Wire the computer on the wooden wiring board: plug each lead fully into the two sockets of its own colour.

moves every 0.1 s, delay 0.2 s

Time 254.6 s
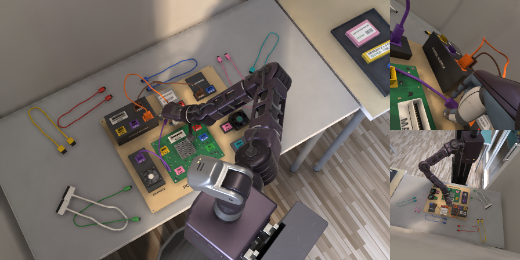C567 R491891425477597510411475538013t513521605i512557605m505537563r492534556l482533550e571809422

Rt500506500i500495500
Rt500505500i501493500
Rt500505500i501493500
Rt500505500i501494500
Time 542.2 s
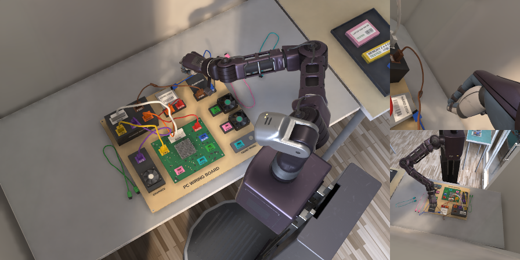C567 R507859459472593522419464547000t511533604i515541605m505537560r491534554l482533548e604812444

Rt502503499m500500501r500499500
Rt501505498i500497499m500500501r500500499
Rt501504499i500499500m500500499
Rm500500499r500501500
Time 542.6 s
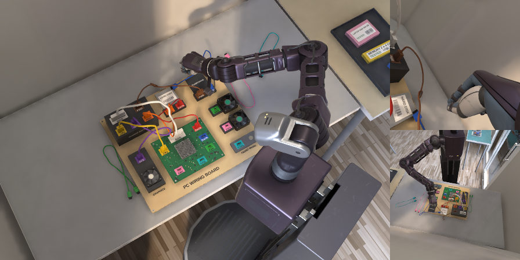C567 R507859459472593522419464547000t511533604i515541605m505537559r492534553l482533548e604812444

Rt502505499i501498499l500500499
Rm500500499r500500499
hold
Rt501502499i499501500r500500499
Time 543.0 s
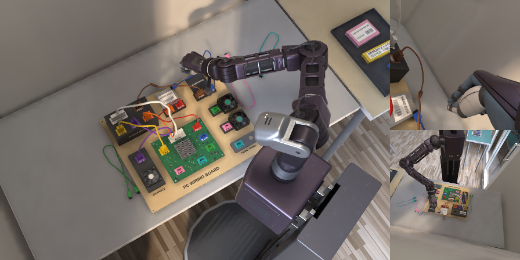C567 R507859459472593522419464547000t511534604i515542605m505537559r492534553l482533548e604812444

Rt501502499i499502500m500500501r500500501l500500501
Rm500500502r500500502
Rt501503499i500501500
Rt501504499
